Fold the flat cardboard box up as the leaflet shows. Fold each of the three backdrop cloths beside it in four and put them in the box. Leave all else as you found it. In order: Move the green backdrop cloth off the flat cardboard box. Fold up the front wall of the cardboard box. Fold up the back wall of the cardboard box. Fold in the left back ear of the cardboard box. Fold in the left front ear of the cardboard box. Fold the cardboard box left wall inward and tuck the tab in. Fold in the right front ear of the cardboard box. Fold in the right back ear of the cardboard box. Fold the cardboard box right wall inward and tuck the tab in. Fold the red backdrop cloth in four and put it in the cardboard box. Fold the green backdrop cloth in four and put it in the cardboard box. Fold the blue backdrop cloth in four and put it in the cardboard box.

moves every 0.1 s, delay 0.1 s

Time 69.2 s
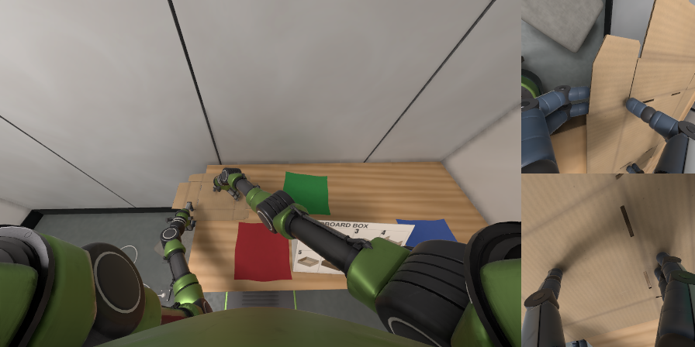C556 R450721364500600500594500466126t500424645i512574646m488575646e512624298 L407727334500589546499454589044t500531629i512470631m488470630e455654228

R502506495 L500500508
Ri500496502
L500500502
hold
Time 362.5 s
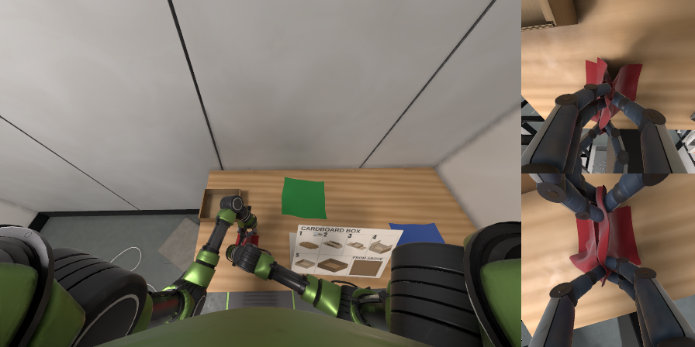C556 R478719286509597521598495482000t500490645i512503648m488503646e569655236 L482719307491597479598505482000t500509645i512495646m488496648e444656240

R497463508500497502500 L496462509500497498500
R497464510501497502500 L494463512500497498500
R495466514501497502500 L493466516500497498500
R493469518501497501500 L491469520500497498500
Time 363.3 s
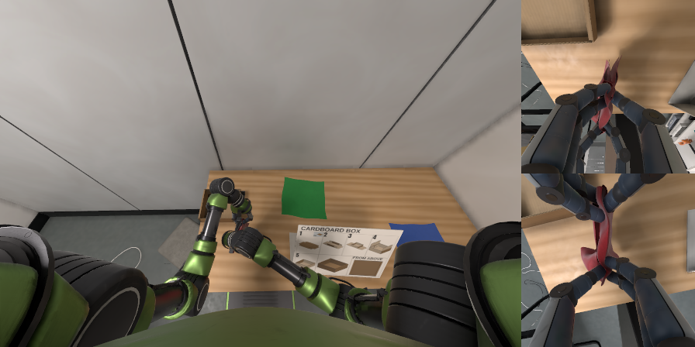C556 R475697297503597522599499489000t500490645i512503648m488503646e562656238 L477697318497597477599501488000t500509645i512495646m488496648e446655250

R486493531500496500500 L483491533500496500500
R484496531500496500500 L482495533500496500500
R483498531500496500500 L480498532501496500500
R482499531500496500500 L479499532501496500500
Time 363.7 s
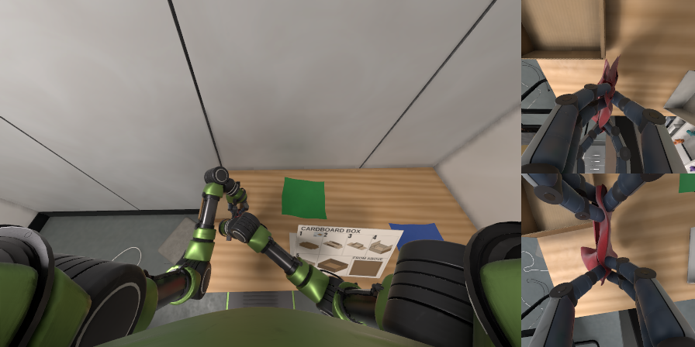C556 R470695307502598522600499493000t500490645i512503648m488503646e553656243 L472695328498597477600500493000t500509645i512495646m488496648e446654259

R482500531500496500500 L478499532501496500500
R481500530500496500500 L479499532500496500500
R482500531500496500500 L479499532500496501500
R483500531 L481499533501497501500
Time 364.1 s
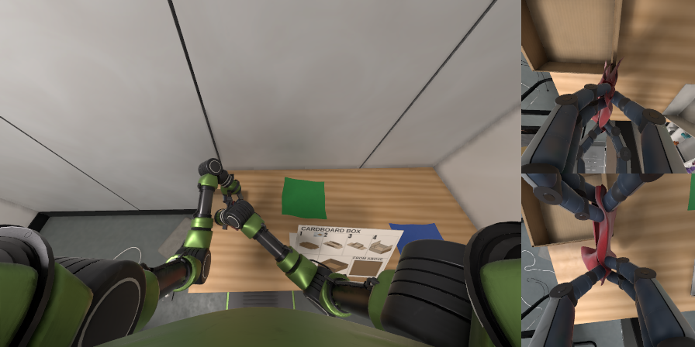C556 R464695317501598522600499497000t500490645i512503648m488503646e545655250 L465695338500597477600500497000t500509645i512495646m488496648e445652267

R486500533501497500500 L483498534501497501500
R488501534 L487499535
R493504534 L493503535
R498509534500499501500 L498508534
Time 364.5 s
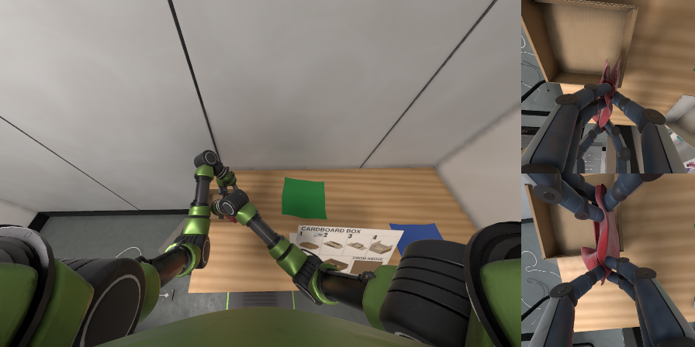C556 R460695328501597522600499500000t500490645i512503648m488503646e539653257 L460695349500597477600500500000t500509645i512495646m488496648e444648277

R502516530 L502515531
R505523525 L505522526
R507529516 L507528517
R508533507 L507531509
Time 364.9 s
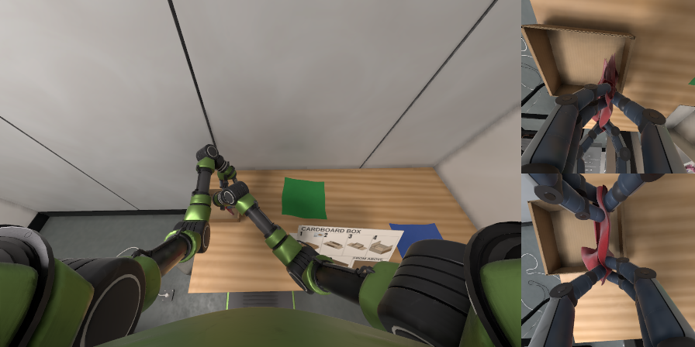C556 R460700337500598522600500500000t500490645i512503648m488503646e536651262 L460700359499597477600501500000t500509645i512495646m488496648e444644286

R507531502 L506529503
R505525499 L505524500
R504516498 L504515499
hold
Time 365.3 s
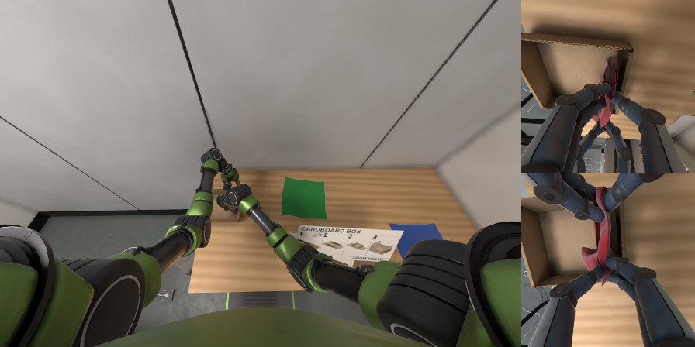C556 R462710339500598522600500500000t500490645i512503648m488503646e537652262 L461710361499597477600501500000t500509645i512495646m488496648e445643287

R501504498
hold
hold
hold
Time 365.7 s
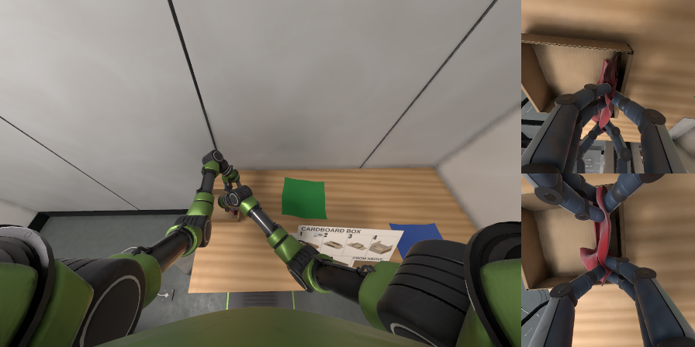C556 R462711339500598522600500500000t500490645i512503648m488503646e537652262 L462711361499597477600501500000t500509645i512495646m488496648e445643287

hold
hold
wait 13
R501500498500499499500
R500500498500494498500
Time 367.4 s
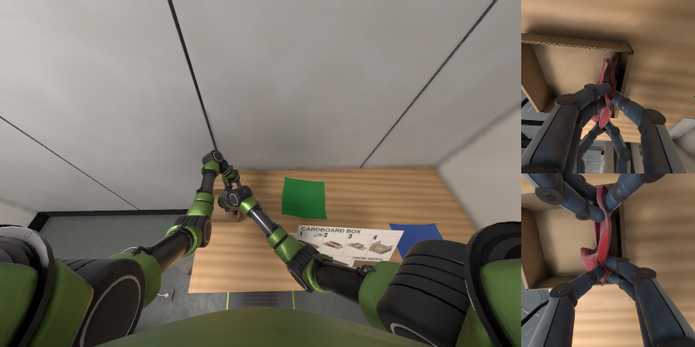C556 R462711339500597522600500501000t500490645i512503648m488503646e537652262 L462711361499597477600501500000t500509645i512495646m488496648e445643287

R500500498500488497500
R500500498500484496500
R501500498500481496500
R501500498500481496500
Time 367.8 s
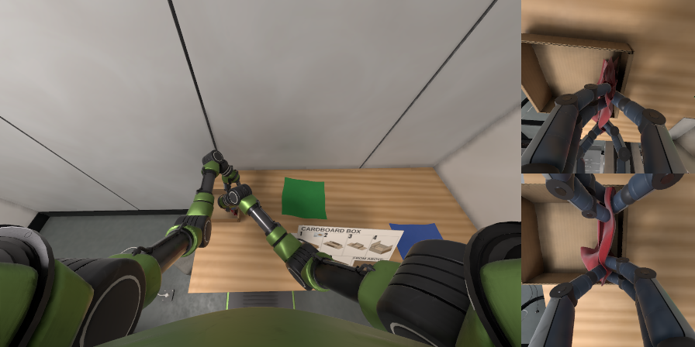C556 R462711339500597523599496515000t500490645i512503648m488503646e536651264 L462711360499597477600501500000t500509645i512495646m488496648e445643287

R501500498499480496500
R500500497499480495500
R500500497499480495500
R500500497500480495500
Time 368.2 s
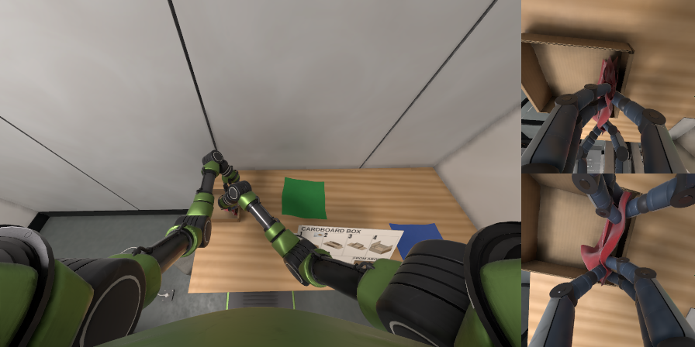C556 R462711339500597523594492534000t500490645i512503648m488503646e534650266 L462711360499597477600501500000t500509645i512495646m488496648e445643287

R500500497499480496500
R500499497499480496500
R500500497499481496500
R500500496500486497500
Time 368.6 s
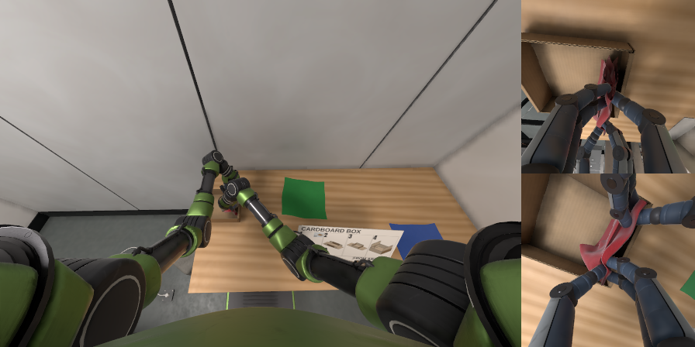C556 R462711340500597522583487555000t500491645i512504648m488503646e532648270 L462711360499597477600501500000t500509645i512495646m488495648e445643287

R500500496
hold
hold
hold
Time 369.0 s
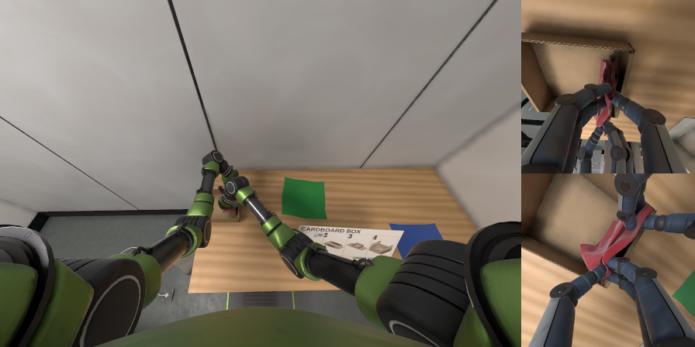C556 R462711340500597523579486560000t500491645i512505648m488503646e531648270 L462711360499597477600501500000t500509645i512495646m488495648e445643287

R496499497 L496496501
R490498498499500500500 L491495501
R482495498499501501500 L483493501
R476494498499502502500 L478492501
R473494497500503503500 L474492501
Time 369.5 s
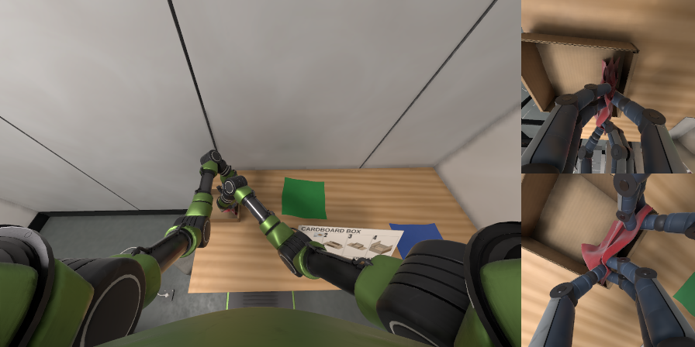C556 R459710340500597522579487559000t500491645i512504648m488503646e528646272 L458710360499597477600501500000t500509645i512495646m488495648e443643287

R471495497500503503500 L472492500
R470496496500503504500 L471494500
R470498496500504505500 L470495500
R470499496500505506500 L470497500
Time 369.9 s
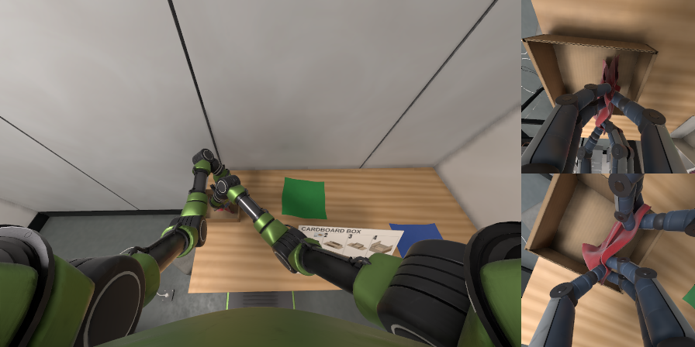C556 R450709340497597522582489556000t500491645i512504648m488503646e524644274 L449708360500597477600500500000t500509645i512495646m488495648e440643287

R470500496499507507500 L470498500
R470500495499511508500 L470498499
R470500495498515510500 L471498499
R470500495498518510500 L471498499
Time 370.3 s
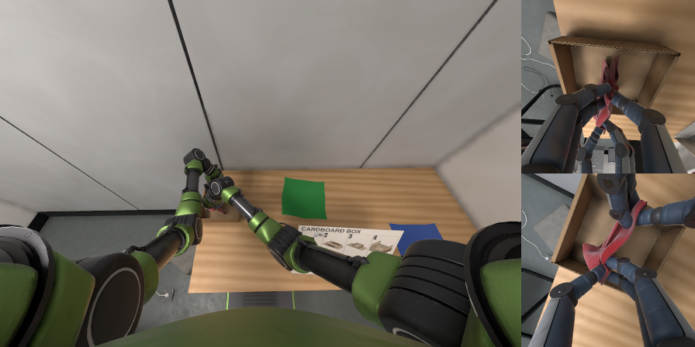C556 R440708340492597522588496548000t500491645i512504648m488503646e521642275 L439708360500597477600500500000t500509645i512495646m488496648e436642288

R471501495498519510500 L471499499
R471503495498520510500 L471501499
R472505495497519509500 L472504498
R476506496498517508500 L476505498
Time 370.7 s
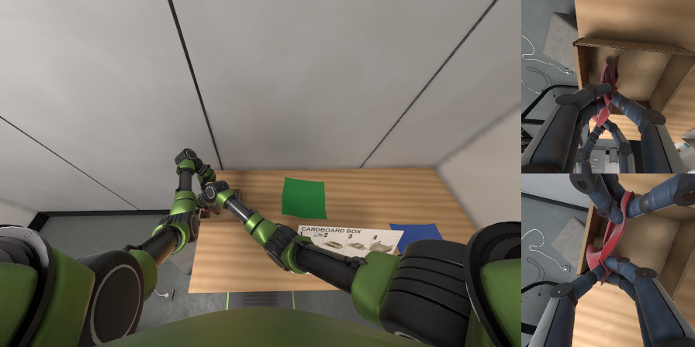C556 R430709339487597522596507528000t500491645i512503648m488503646e518641274 L430709360500597477600500500000t500509645i512495646m488496648e433641289

R481506496498513506500 L481504499
R489505496499508504500 L489503499
R495502497 L495501499
hold
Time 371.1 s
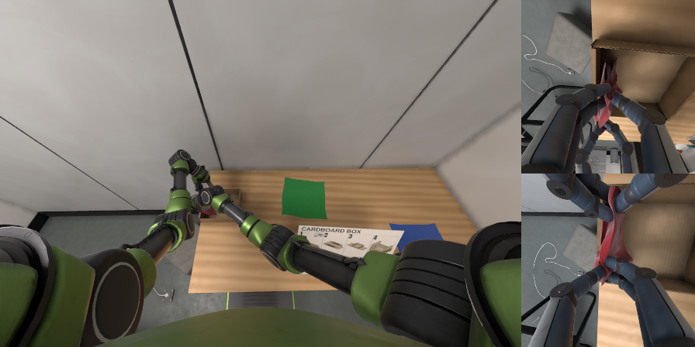C556 R424711338484596522598513515000t500491645i512503648m488503646e516640274 L424711360500597477600500500000t500509645i512495646m488496648e431640290

L500498499
hold
hold
hold
hold
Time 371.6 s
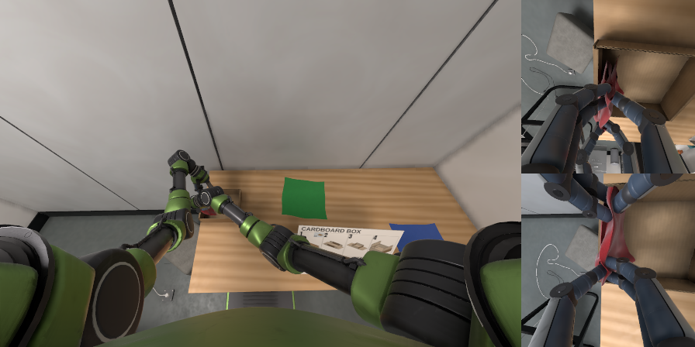C556 R424711338484596522598513514000t500491645i512503648m488503646e515640274 L423711360499597477600501500000t500509645i512495646m488496648e431640290

R500499498498501504500 L501498499500499502500
R500499498497502508500 L500497499500499505500
R499498498496503512500 L499496499500500509500
R498498498497504514500 L497496499500500512500
R497497498498506516500 L497496499500500514500
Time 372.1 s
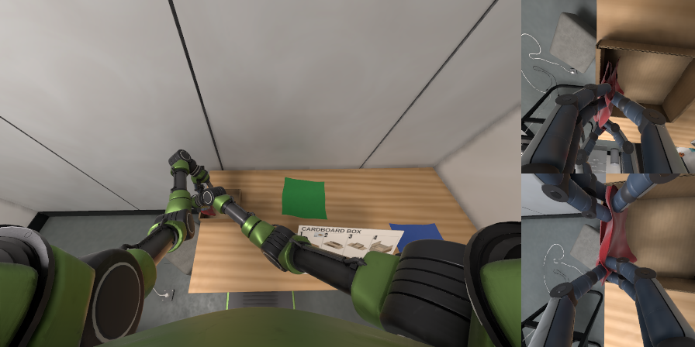C556 R423711338476595520597522512000t500491645i512503648m488503646e518642274 L423710359494597477600506500000t500509645i512495646m488496648e432641289

R496498497499506516500 L497496499500500515500
R496498497499506516500 L496495500500500516500
R496498498499506515500 L496495500500500516500
R497498498499505514500 L497496500501500514500
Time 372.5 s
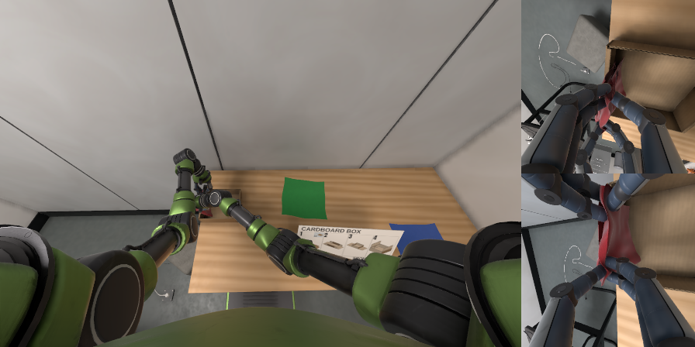C556 R421710338461590520592539505000t500491645i512503648m488503646e522644271 L421709360478595477597523500000t500509645i512495646m488496648e435642288

R498498498500505511500 L498497499501500511500
hold
R500499498 L500498499500500504500
hold
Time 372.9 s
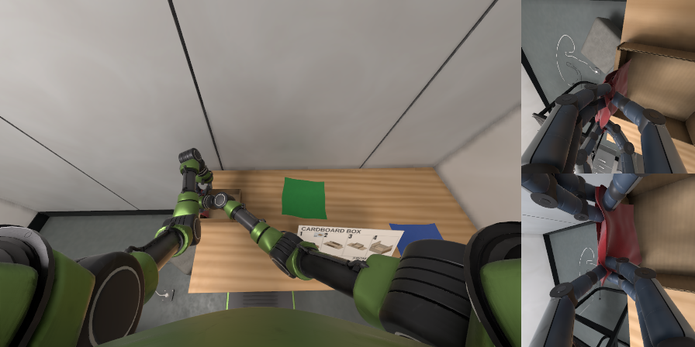C556 R420709338452585522587549501000t500491645i512503648m488503646e523645270 L419709360468592478594533500000t500509645i512495646m488496648e437643287

hold
hold
hold
R504501498 L504500499
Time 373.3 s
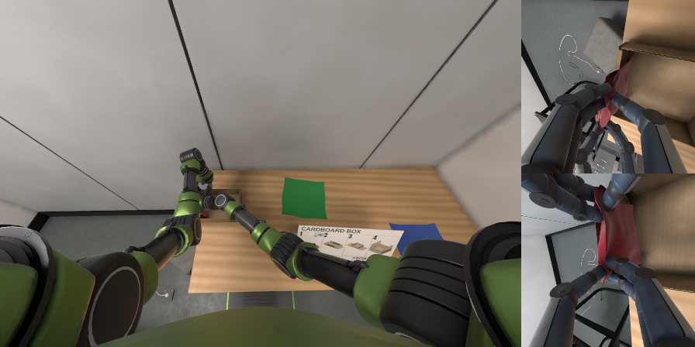C556 R420709338452585522587549500000t500491645i512503648m488503646e523645270 L419709360467591477594534500000t500509645i512495646m488496648e437643287

R507503498 L507503499
R512506498 L511506499
R515508499500499500500 L515509499500499499500
R518510499 L517510500
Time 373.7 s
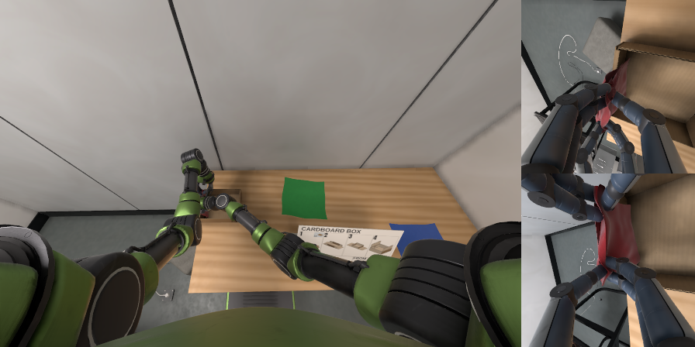C556 R422711338452585522587549500000t500491645i512503648m488503646e525646269 L421710360467591477594534500000t500509645i512495646m488496648e438643287

R518511499500499499500 L518511500
R519512498500499498500t500519490i500482490m500485493 L518511500500499499500
R519512498500499498500t500520489i500481489m500484492 L518512499501499498500
R519512499500499498500t500521489i500480489 L517511499501499497500
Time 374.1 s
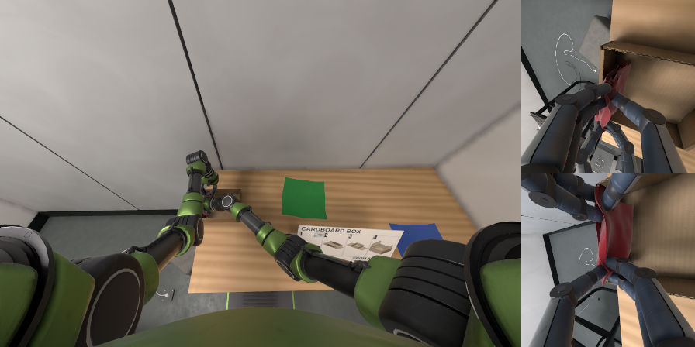C556 R427714338453585522588548501000t500491645i512503648m488503646e527647269 L426713360468592477594534501000t500509645i512495646m488496648e439643287

R518512499500499497500 L517512499501499497500
R518512498500498496500 L517512499500498497500
R518512498500498494500 L517512500500498496500
R518512499500498493500 L517512500500498495500
